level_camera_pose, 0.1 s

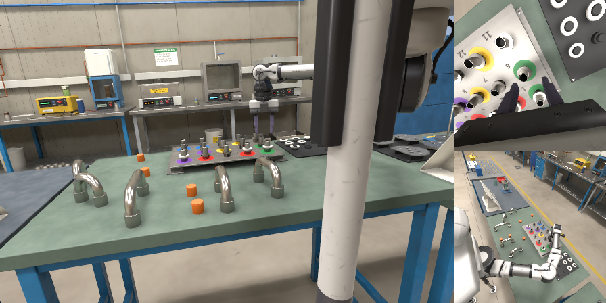R 137 212 983, 0 100 0, 99 0 -11, 47. Base. Camera 313, -2 29 96, 100 6 0
R534553496500600500599500489047 B500500500

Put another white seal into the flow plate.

R548553501500600500599500488047
